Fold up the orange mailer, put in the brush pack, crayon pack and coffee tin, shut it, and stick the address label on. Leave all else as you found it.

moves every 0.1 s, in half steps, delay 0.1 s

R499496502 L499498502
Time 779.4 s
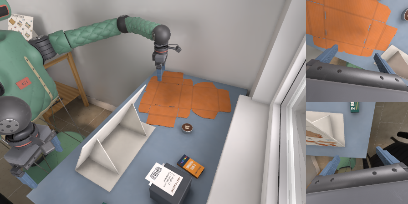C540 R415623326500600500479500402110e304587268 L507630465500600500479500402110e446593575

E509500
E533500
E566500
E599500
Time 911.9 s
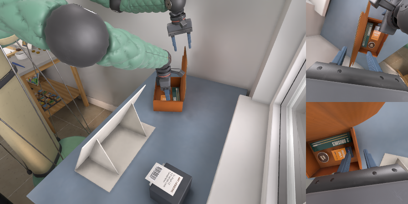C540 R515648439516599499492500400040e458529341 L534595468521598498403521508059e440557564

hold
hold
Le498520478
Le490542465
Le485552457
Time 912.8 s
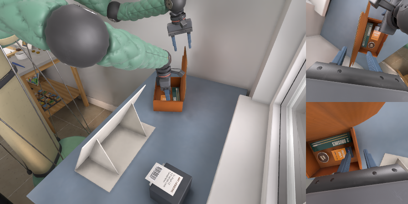C540 R515648439516599499492500400040e458529341 L534595468521598498402521508059e434571555

hold
hold
hold
R500528502 L504528502
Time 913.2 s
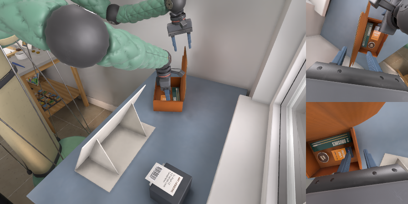C540 R515648439516599499492500400040e458530341 L534595468521598498403521508059e434572555

R506558501 L510560501
R508570501e499548542 L512572501
R508564499500502500460e499542542 L512564501500500500481
R502538500 L504540502
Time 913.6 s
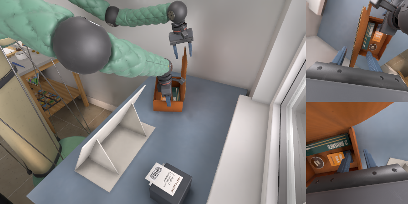C540 R517662440515599499492500400040e458538347 L537610468520598499402520508059e432575552

L496510502500500498461
L492496501
L492496501500500500464
L494500501
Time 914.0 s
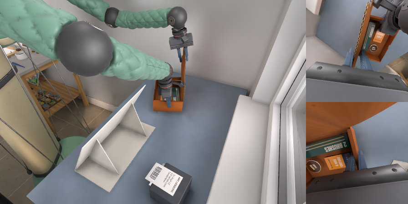C540 R517664440515599499491500400009e457539348 L536611468521598498403521508002e431576553

L496500500500500496500
L496500502498500484500
L494502503497500470500
L492502503496500464500
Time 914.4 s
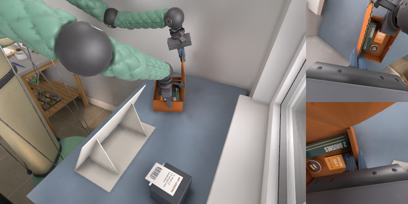C540 R517664440515599499491500400009e457539348 L535612468531595498405531508002e427578556

L492502503496500462500
L494502503496500462500
L494504501496500462500
L496504500496500462500
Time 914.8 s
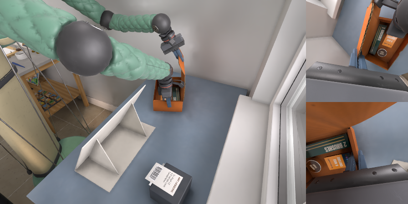C540 R517664440515599498491500400009e457539348 L534612468555583495417555507002e418583563

L494504499496500462500
L494504501496500462500
L496504500496500462500
R498496498 L496504500498500464500
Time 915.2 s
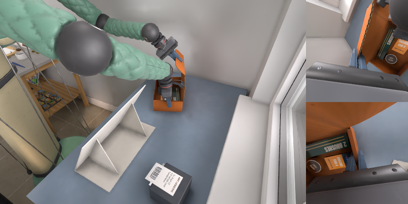C540 R517664440515599499491500400009e457539348 L533614468578562493438578505002e408589567

L496504500498500464500
L496504500498500462500
L496504500498500462500
L496504500496500464500
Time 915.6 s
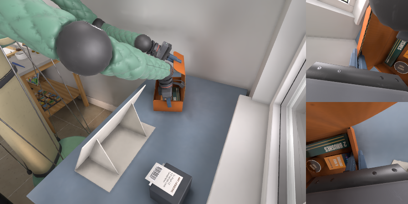C540 R517664440514599499491500400009e457539348 L532615468592538491462592503002e398597567

L498504500496498464500
L498504500498498464500
L498504500498498464500
L498504502498498464500
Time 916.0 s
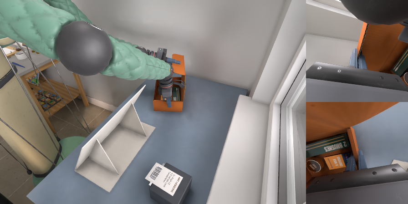C540 R517664440514599499491500400009e458539348 L532616468598515491485599501002e386605562

L498504502498498464500
L498504502498498464500e481526452
L500504502498496464500
L502504502498496466500
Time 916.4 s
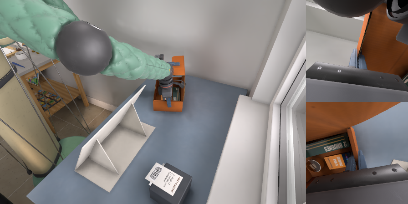C540 R517664440514599499491500400009e458539348 L531618468599488491512599499002e380611554

L502504502498498466500
L502504502498498464500
L500502502496498466500
L500500502498498480500
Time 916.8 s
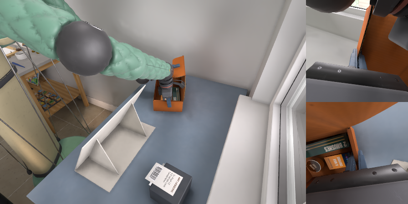C540 R517664440514599499491500400009e457539348 L532619468592463491537593496002e386609552

L500496502500498496510
L496494502502498514507
L494492503503498528513
L494492503502498534500
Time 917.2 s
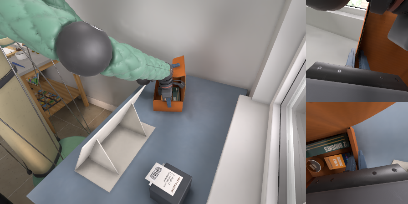C540 R517664440514599499491500400009e457539348 L532619468595471492529596498014e383611552

L494490503502500532509
L494490501504500532500
L496490500504500534507
L496490498502500534500
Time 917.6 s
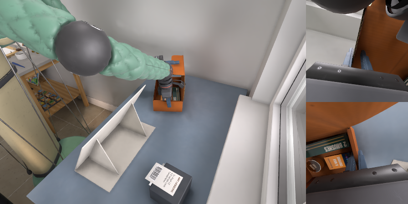C540 R517664440515599499491500400009e457539348 L531617469600496492504600500030e376614550

R498496500500498498531 L492488501502500534505
L472480503502500534500
R498492500 L450468506502500536505
R494470501 L438464505504500538500
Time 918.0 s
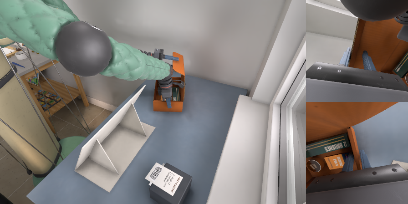C540 R517663440515599499492500400040e457539348 L524612469596526492474597502040e380609560

R490448501 L442466504504502534500
R488438501e507472491 L464478500502502522500
R488442501e507474493 L486492500501500508500
R494464501e506488501
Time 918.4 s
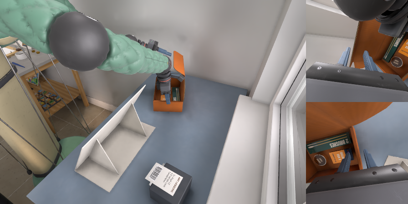C540 R515652440516599499492500400040e458532343 L517609470592538492462592504040e382605567

Le514496498
R498498500
hold
R496494498500498500500 L496494504498500502503
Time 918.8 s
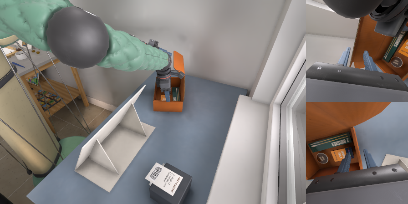C540 R515651440516599499492500400040e458531343 L518609470592538492462592503040e383604567

R494476487500486498500 L493480525498502514500
R495458474502470496503 L487468550495504527505
R497450472504464496500 L484462558494506533500
R495450470504464498500 L485460562494506535500
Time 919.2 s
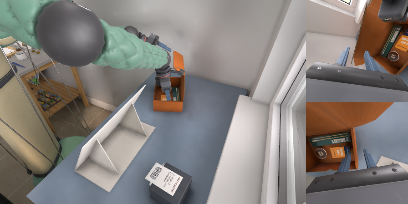C540 R515644435518598503511501401043e457525335 L516604478584553488447585502045e387597578

R497450472502464498500e494464468 L487460562496506535500
R497450476502462496500e495460470 L487460560496506535504
R500448480504462496500 L490466555494506535500
R502448480504464498500 L496474553494506537500
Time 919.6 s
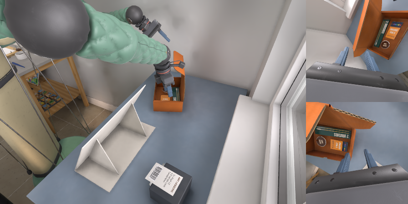C540 R514633430519598510538502408043e454516326 L513596491567572482427569501049e392584591

R504446483504464498503 L509490545494506537500
R504450485502464498504 L522504536494506535500
R507452487502464496500e499472490 L535520526494506535500
R511458489504464496500 L544532517496506535500
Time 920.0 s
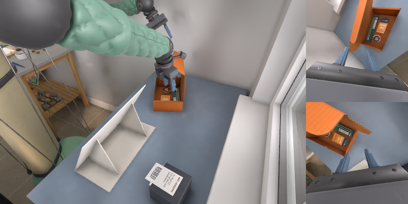C540 R516622427517597517563503422047e452509319 L518598500544586476411546502049e400576594

R517464492504464498500 L550540515496504535500
R520470496502464498500 L552542512494504533500
R522474498502464496500 L550540515494506533500
R524476497504462496503 L550540517496506535500
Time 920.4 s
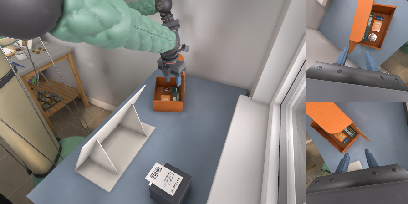C540 R521616426514596523582502443047e451505317 L530608503519594471403522505049e412574585

R524482499504462496500e508506513 L550540515496506535500
R524488501504464496500e515510524 L546536513495504531500
R528496503504464496500 L527520509498502518500
R527502505502464496500 L504504504
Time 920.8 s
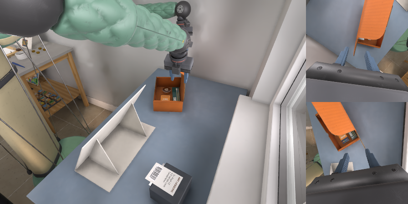C540 R528614426509595530595501468050e452506319 L540616506497594467400500508049e424570575

R525504505502464496500
R525504507504466496500
R515504504502478498500 L498496500
hold
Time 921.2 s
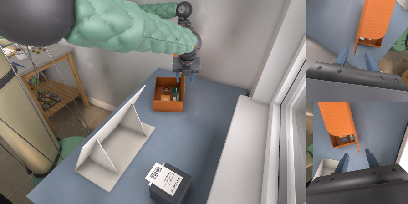C540 R533615427504594533600499492050e453510322 L539615506498595468400500508049e424570575

hold
hold
R500530504 L498528500
R503562512e517548546 L498560502500500498500
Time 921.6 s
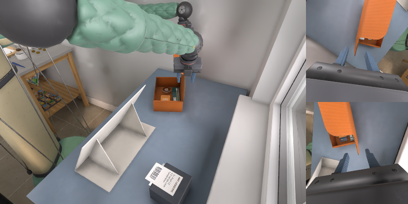C540 R533618427504594533600499491050e454512323 L540618506498595468400500508049e424571574

R502578516500498500500e518554552 L498576500
R504566514 L500568502
R499540508 L498540502500498498500
R498508502
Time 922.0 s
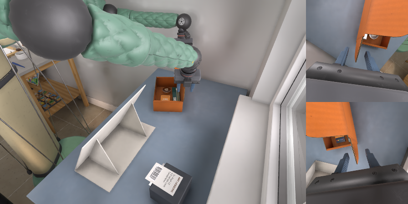C540 R534633430503594533600499492050e455520329 L540632506499594467400501508049e422575571

L496494500
R496494498500500498460 L496496498500500500460
R498496498500500500460 L498498498500500500460
R500498500500500500460 L500498500500500500460
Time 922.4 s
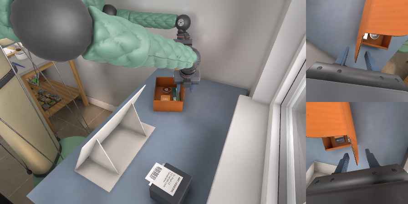C540 R534632430504594533600499492042e455520329 L540632506499595467400502507045e422575572

R500498500500500500460 L500498500500500500460
L498496500500500500476
hold
hold
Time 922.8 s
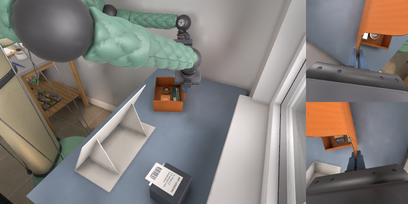C540 R534632430503594533600499492002e455520329 L540632506499595467400501507002e422575572

hold
R496496500500504500500 L496496500500498500500
R492496501500516500500 L492498501500484500500
R488498501500530500500 L488498499500470500500
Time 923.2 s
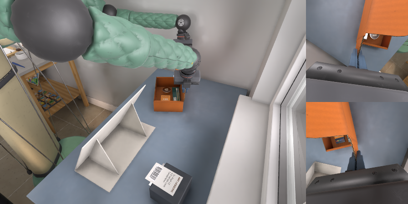C540 R534632430505594532599499487002e455520329 L539632506500594467400501502002e420576572

R484498504500536500500e505496509 L484498498500464498500
R482498504500538500500 L484498498500462498500
R485498506500538500500 L486498498500462500500
R487500506500538500500 L487500495500460500500
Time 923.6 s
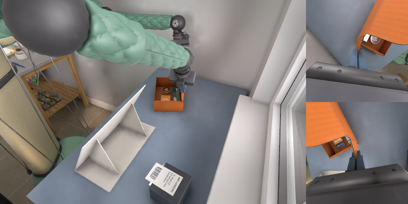C540 R531632431516594530590499457002e455516327 L536632506511594469404502471002e414580575

R487500508498538502500 L487500495500460500500
R487500508500538502500e508504517 L487500493500462500500
R487500508500538500500 L487500493500462500500
R487500508498538502500 L487500491500462500500
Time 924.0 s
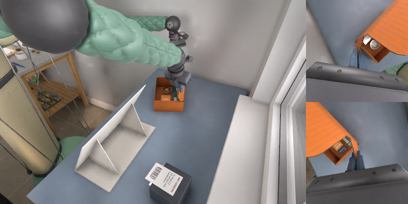C540 R529632432523594525577499436002e455515327 L534632505519594472415501448002e409585575

R487500510498540502500 L487500491500462500500
R487500510500536502500 L487500491500464502500
R489500509500536502500 L489500489500464502500
R491500509498536502500e511516529 L489500489500464502500
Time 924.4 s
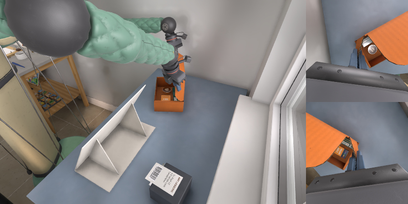C540 R527633435529594518555499416002e455518328 L532632503526594478434501425002e404589573

R491500511498538504500e512516531 L491500489500462502500
R491500513500538504500e512522533 L491500489500462502500
R493500513500538502500e512522535 L493500489500462500500
R493500513500538502500 L493500489500462500500
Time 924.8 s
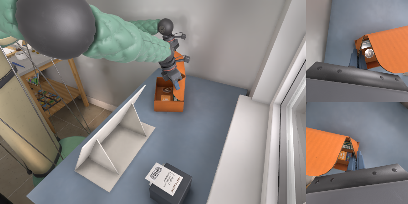C540 R526633437533594509528500404002e457521332 L530632500531594486458501409002e402594568

R491502513500536498500 L491502489500464498500
R487504511499536494500 L487504487499464492500
R485504512501534490500 L483504490497468488500
R481506512500532486500 L481506490498468484500
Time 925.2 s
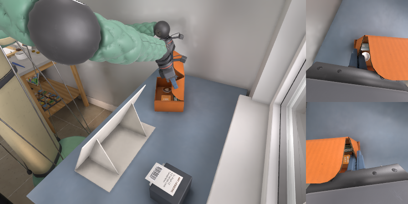C540 R523633440541591501499502400003e456526335 L528633498540591493484499401002e397599564

R479510512498526478500e503534530 L479512490498472478500
R475516511495522472500e502538532 L475516491499476470500
R471520509492516469500e500544532 L471520493500484466500
R471524507490510467500e497546530 L471522495502490466500
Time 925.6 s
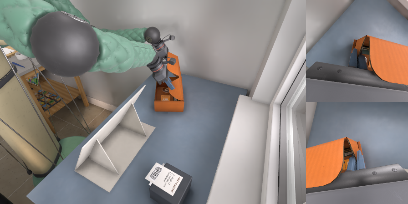C540 R519636441559581497490504401003e454533335 L523636497559581494494496400003e382606565

R473526507490506467500e496550533 L473526497504494465500
R475528507490504467500e494552535 L476528499504494463500
R477530507492504467500e494552537 L478530498502494466500
R478530504492504467500 L480530498502496466500
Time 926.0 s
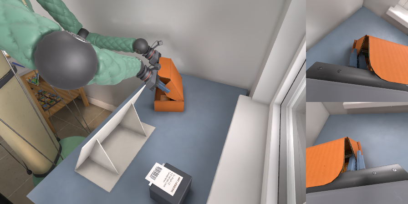C540 R515641442580560496492503400003e451543338 L519641498580560492493497400003e366611566

R480532502492504467500 L482532498502496466500
R482534502494504466500e489558542 L484532498500494466500
R484534502494504468500e489556546 L486532498498492468500
R486532502497506470515e489554549 L486532498499492470515
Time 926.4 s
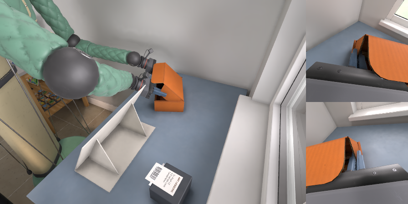C540 R512648442593535495494502400003e449554344 L516647498594534491491498400002e349618555

R490522501498506482500e492538535 L490522497500492484500
hold
hold
R494498501 L496498500
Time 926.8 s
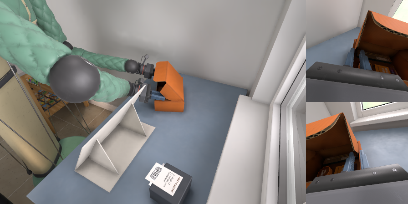C540 R511651442596527492492502400018e448558348 L515651498596527493493499400017e343622543

R474492501 L474490503
R454484501e495504494 L452484503
R442480502e495504494 L442480504
R444482504e496504496 L444480504
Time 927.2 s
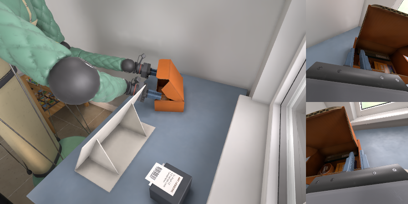C540 R502648443596528492491502400018e447558345 L506648498596528494494499400017e335622545

R444484504e494508497 L446482504
R450484504e494508499 L450484504
R470490503 L470490501
R490496501
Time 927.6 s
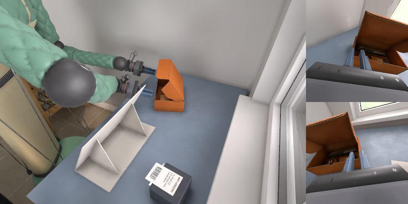C540 R493645443596528492491502400018e445559344 L497645499596528494494499400017e326621548

R498498500
L498498500
R498494502498498500506 L498496502500502502503
R493480511491490505500 L503494510508504513500e538486554
